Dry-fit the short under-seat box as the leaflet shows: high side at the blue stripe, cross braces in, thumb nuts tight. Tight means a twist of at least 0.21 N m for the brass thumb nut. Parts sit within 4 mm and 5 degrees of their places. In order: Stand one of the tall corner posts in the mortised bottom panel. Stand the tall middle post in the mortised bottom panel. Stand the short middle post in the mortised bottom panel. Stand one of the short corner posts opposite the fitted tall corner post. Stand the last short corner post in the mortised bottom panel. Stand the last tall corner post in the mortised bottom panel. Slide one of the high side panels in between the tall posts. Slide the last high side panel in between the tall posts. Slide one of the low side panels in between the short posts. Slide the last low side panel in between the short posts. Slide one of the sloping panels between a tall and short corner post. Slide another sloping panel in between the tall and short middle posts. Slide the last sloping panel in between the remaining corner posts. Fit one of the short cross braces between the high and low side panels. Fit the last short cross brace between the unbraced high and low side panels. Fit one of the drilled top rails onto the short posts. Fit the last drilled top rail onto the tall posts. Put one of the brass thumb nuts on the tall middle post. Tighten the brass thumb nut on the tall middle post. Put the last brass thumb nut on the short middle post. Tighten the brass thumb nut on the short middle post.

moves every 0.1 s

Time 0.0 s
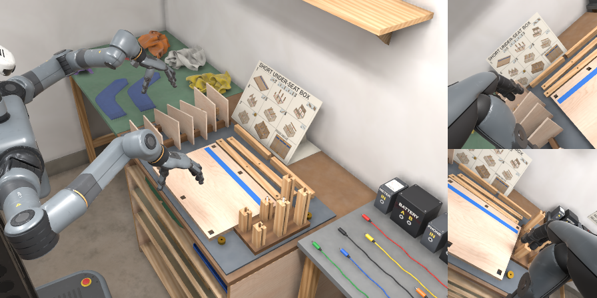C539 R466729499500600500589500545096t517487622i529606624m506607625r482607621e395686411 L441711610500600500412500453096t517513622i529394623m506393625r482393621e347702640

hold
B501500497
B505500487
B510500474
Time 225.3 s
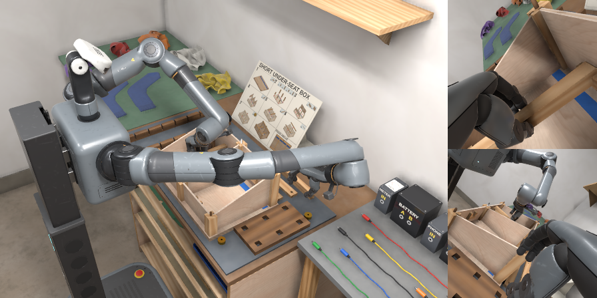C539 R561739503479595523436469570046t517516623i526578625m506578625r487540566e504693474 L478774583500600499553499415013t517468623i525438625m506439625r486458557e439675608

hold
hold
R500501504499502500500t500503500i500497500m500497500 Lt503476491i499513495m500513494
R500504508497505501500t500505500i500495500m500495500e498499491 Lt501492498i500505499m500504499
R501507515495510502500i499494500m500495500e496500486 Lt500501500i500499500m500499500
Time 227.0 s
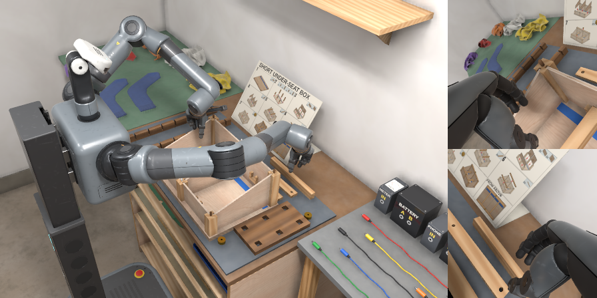C539 R566765560484599497562512577032t517522624i526571624m506571624r487540567e503687477 L478751600500600499522499402046t516485624i526422625m506422625r487460566e421659619

R504524541491528496500 L498482551500528500500
R503524529494520496500 L498482551501528500500
R502524516496512497500 L499482551501529500500
R502519505 L499482550501529500500e446504526
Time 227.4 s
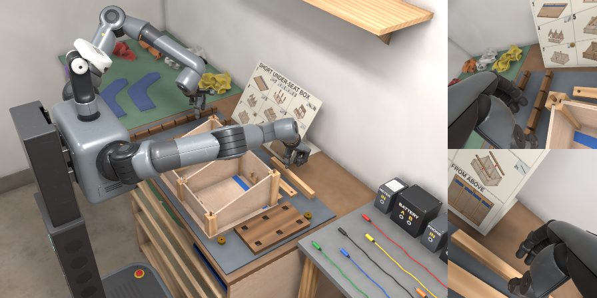C539 R567776572486599492583516554032t517522624i526571624m506571624r487540567e504688495 L477744622500600499480499402046t516485624i526422625m506422625r487460566e400657634

R501513501 L499481551501529500500e445509524
R501506500 L498481551500529500500e447515522
R500502500500501499500 L498482551500528500500
L499484548500526500500
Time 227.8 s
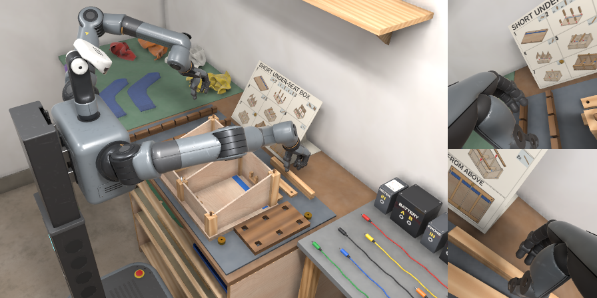C539 R567779573487599492584516552032t517522624i526571624m506571624r487540567e505689496 L477735644500600499441499420046t517485624i526422625m506422625r487460566e378663643

L499486542500524500500
L500488534501520499500
R501500499 L500490527501516499500
L499493519500511500500
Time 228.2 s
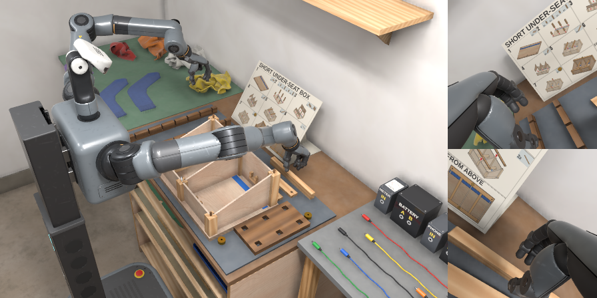C539 R567779573487599492584516552032t517522624i526571624m506571624r487540567e505689496 L477730660500600500419500441046t517485624i526422625m506422625r487460566e369670647

L499495512500507500500
L500498506
hold
hold
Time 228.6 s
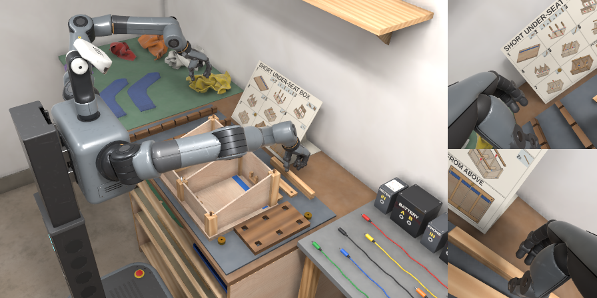C539 R567779573487599492584516552032t517522624i526571624m506571624r487540567e505689496 L477729663500600500416500446046t517485624i526422625m506422625r487460566e368671647

hold
hold
R500502500
R500506500500500501500
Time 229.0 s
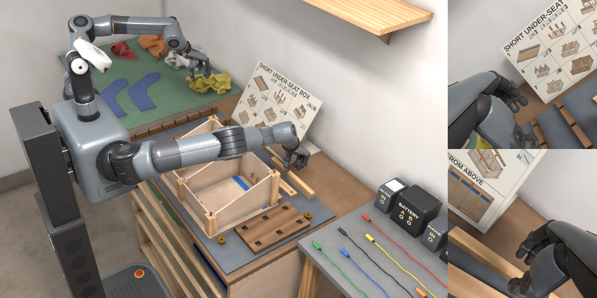C539 R568780573487599492584515552032t517522624i526571624m506571624r487540567e505690496 L477729663500600500416500446046t517485624i526422625m506422625r487460566e368671647

R500512499499499502500
R500517499
R500519500
R500518499e501508506
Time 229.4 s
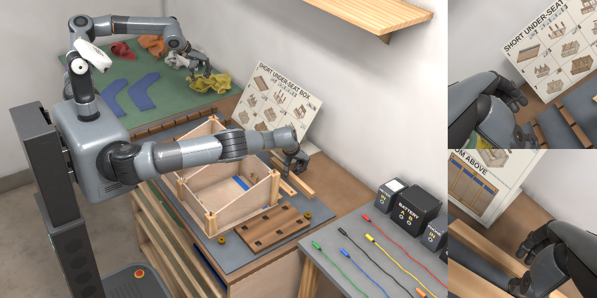C539 R568786572485598491583518553032t517522624i526571624m506571624r487540567e505694498 L477729663500600500416500446046t517485624i526422625m506422625r487460566e368671647

R500513500e500504507
R500508500e501504505 L499499500
hold
R500502499
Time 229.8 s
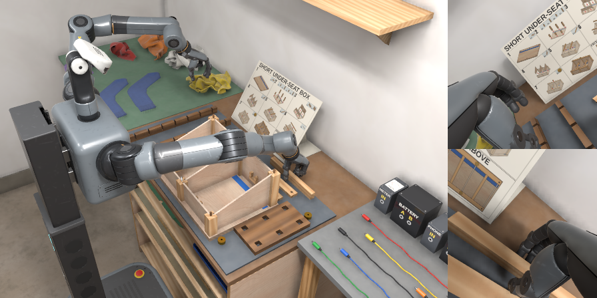C539 R568790572485598491583518553032t517522624i526571624m506571624r487540567e506695500 L477729663500600500416500446046t517485624i526422625m506422625r487460566e368671647

hold
R500500500
Rt500505499i500498500m500498500
Rt500507499i500496500m500495500 L500500500
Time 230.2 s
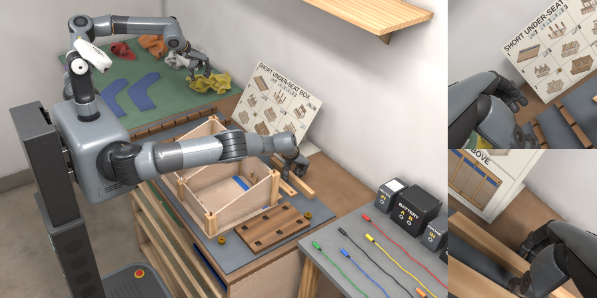C539 R568790572485598491583517553029t517524624i526570624m506570624r487540567e506695500 L477729663500600500416500446046t517485624i526422625m506422625r487460566e368671647

hold
Rt500504500i500496500m500495500
Rt500503500i500496500m500495500
Ri500496500m500495500
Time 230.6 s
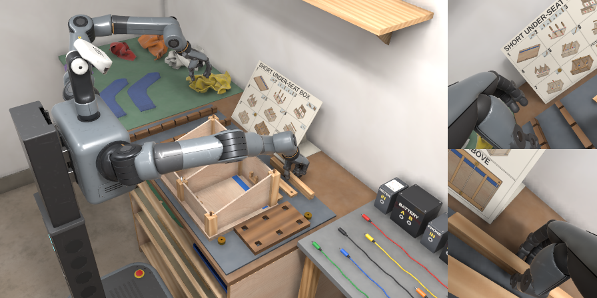C539 R568790572485598491583517553019t517530623i525565624m506564625r487540567e506695500 L477729663500600500416500446046t517485624i526422625m506422625r487460566e368671647

Rt500503500i500496500m500498500
Rt500499500i500496500m500501500
Ri500499500m500499500
Rt501512496i500495498m500493497r500501498
Rt503525491i499490496m500487494r500500497
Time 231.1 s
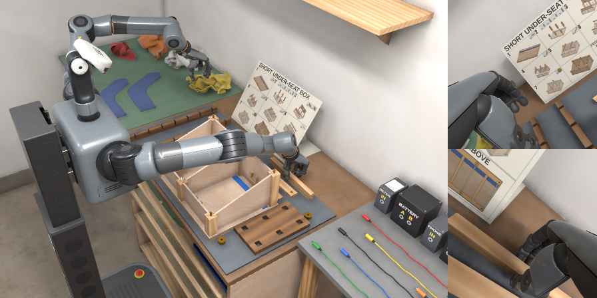C539 R568790572485598491583517553017t517529623i525563625m506563625r487540567e506695500 L477729663500600500416500446046t517485624i526422625m506422625r487460566e368671647

Rt504533486i499485494m500484492
Rt504531487r500500497
Rr500500497
R500499500t504529488m500484493r500500497
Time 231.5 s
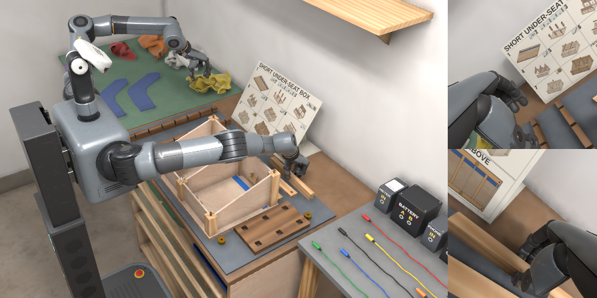C539 R568790572485598491583517553013t517533623i525562624m506562624r487540563e506695500 L477729663500600500416500446046t517485624i526422625m506422625r487460566e368671647

R500496500r500500497
R500491500
R500483499r500500497
R500476499
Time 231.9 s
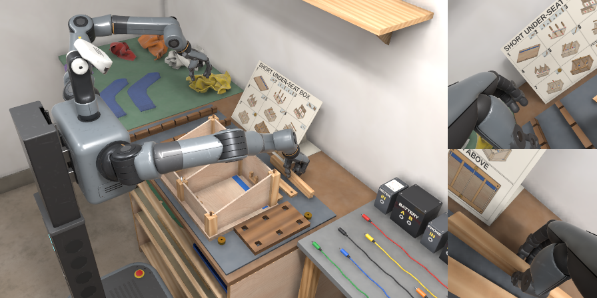C539 R568787572485598491583518553013t517533623i525562624m506562625r487540560e505694499 L477729663500600500416500446046t517485624i526422625m506422625r487460566e368671647

R500466500
R499458500r500501498
R499451500e495476493
R498447500e494476493
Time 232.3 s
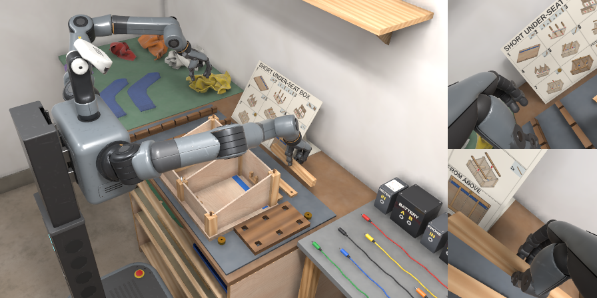C539 R568770572485599491583517553013t517533623i525562624m506562625r487541557e504685495 L477729663500600500416500446046t517485624i526422625m506422625r487460566e368671647

R497445498500498501500r500502499e493477490
R493445496500495500500
R486447493500491499500
R478452489500486499500
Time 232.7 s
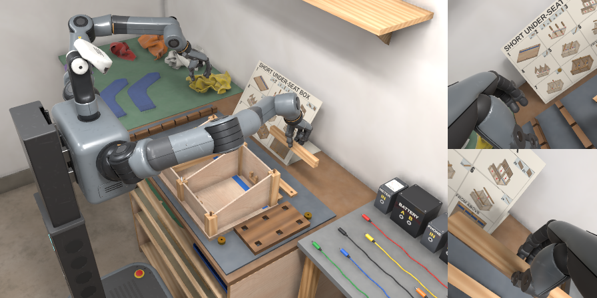C539 R565747571487599490579516559013t517533623i525562624m506562625r486543556e500676488 L477729663500600500416500446046t517485624i526422625m506422625r487460566e368671647

R468463484500478499500
R458476479499471498500e487491458
R452489476499467498500e486496457
R450497475498466499500e487501460
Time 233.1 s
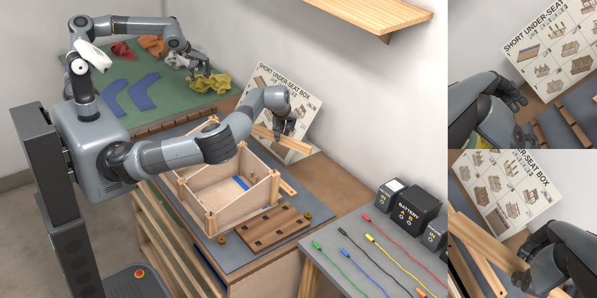C539 R548735562495599486551514585013t517533623i525562624m506562625r486543556e495672470 L477729663500600500416500446046t517485624i526422625m506422625r487460566e368671647

R450501475497466500500e488504465
R449501475496465500500e487505469
R449501476495465500500e488505475
R449501476495465501500e489504479
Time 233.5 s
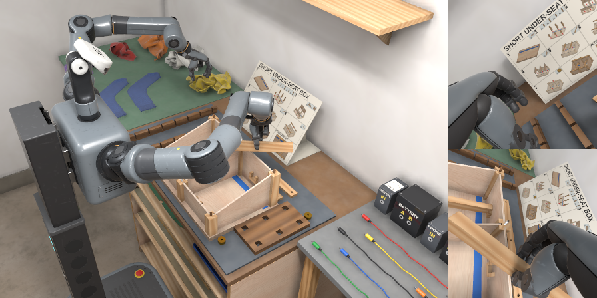C539 R527735552505598481503519598013t517533623i525562624m506562625r486543556e489674456 L477729663500600500416500446046t517485624i526422625m506422625r487460566e368671647

R450503476494466502500e490503483
R452508477493468502500e492503487
R458519480493472502500e496504492
R467529484494478502500e499504496
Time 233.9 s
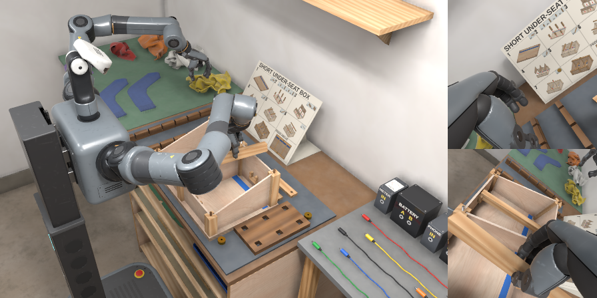C539 R507739542514596477459527587013t517533623i525562624m506562625r486543556e485675450 L477729663500600500416500446046t517485624i526422625m506422625r487460566e368671647

R481537490496487502500
R492540496498495501500
R498536499
R499528500
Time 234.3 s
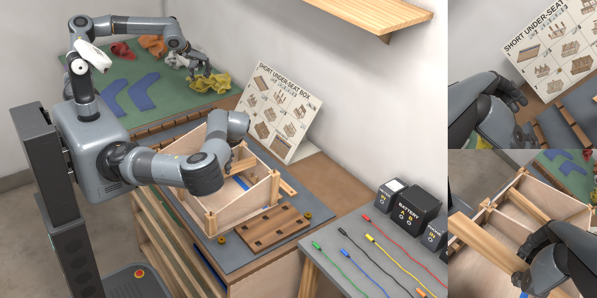C539 R502754539515596475448529581013t517533623i525562624m506562625r486543556e487678450 L477729663500600500416500446046t517485624i526422625m506422625r487460566e368671647

R500519500
R500511500
hold
R499501500
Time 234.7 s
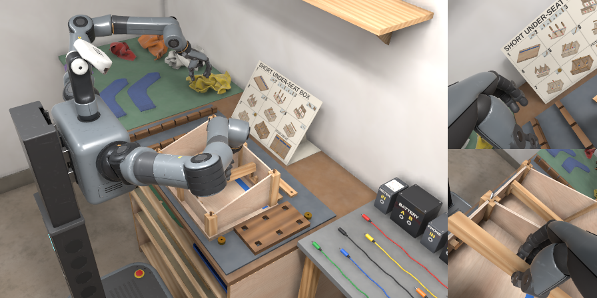C539 R502760539515596475448529581013t517533623i525562624m506562625r486543556e489679451 L477729663500600500416500446046t517485624i526422625m506422625r487460566e368671647

hold
hold
R502502502500499500500
R504505504500498500500
R504506504500497500500
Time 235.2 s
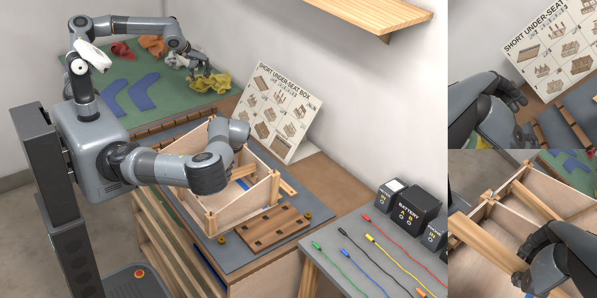C539 R503761540515596475447529580013t517533623i525562624m506562625r486543556e490679453 L477729663500600500416500446046t517485624i526422625m506422625r487460566e368671647

R504506504500497500500
R502507503
R500508501
R500509499
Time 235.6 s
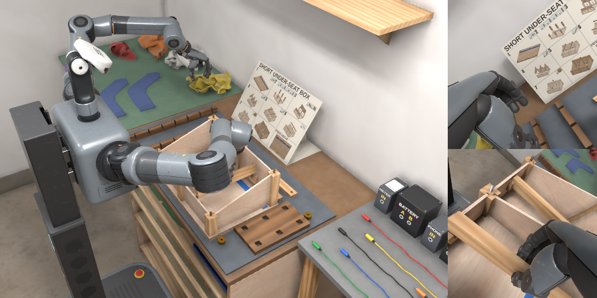C539 R504764541516596476445529578013t517533623i525562624m506562625r486543556e491680455 L477729663500600500416500446046t517485624i526422625m506422625r487460566e368671647

R500509499
R500508500e502499503
R499507501e502498504
R499504501
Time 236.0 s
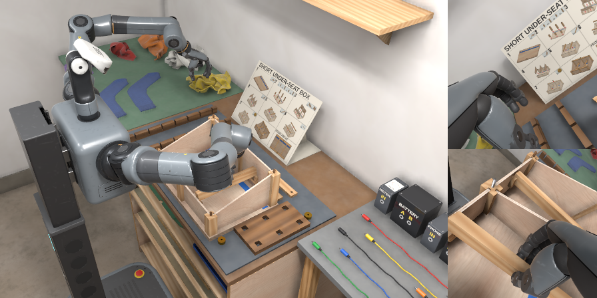C539 R504768541516596476445529578013t517533623i525562624m506562625r486543556e492680456 L477729663500600500416500446046t517485624i526422625m506422625r487460566e368671647

R498501502
hold
R499500501501500500500
R501502499505500503500
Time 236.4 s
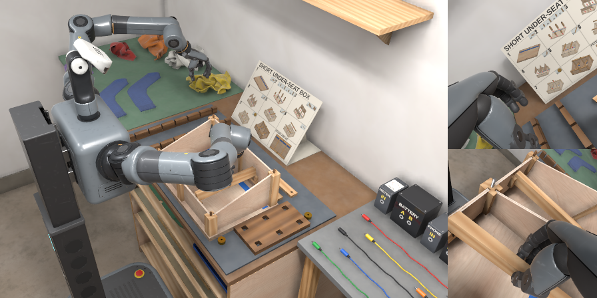C539 R503769542516596476445529579013t517533623i525562624m506562625r486543556e493680456 L477729663500600500416500446046t517485624i526422625m506422625r487460566e368671647

R502503496509500506500
R503506495511500507500
R504508495511500507500
R503508497507500504500
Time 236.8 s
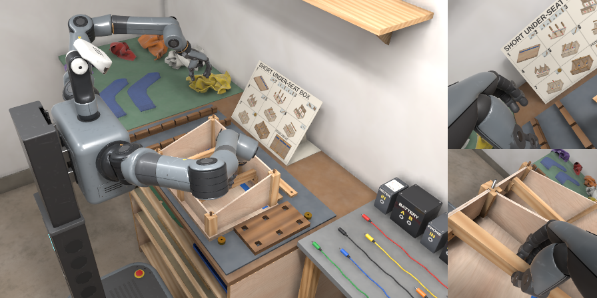C539 R504771541506599491443511582013t517533623i525562624m506562625r486543556e490683451 L477729663500600500416500446046t517485624i526422625m506422625r487460566e368671647

R501506499
R499504500
R499503500
R500502500
